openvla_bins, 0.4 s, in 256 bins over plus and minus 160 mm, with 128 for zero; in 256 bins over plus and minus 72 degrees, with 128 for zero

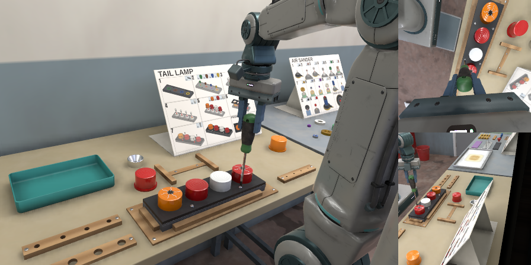R 123 -17 748, -5 91 41, -82 -27 50, 31. Base. Camera 1351, 6 -92 -40

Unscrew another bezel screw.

128 129 126 123 209 164 1 128 128 128
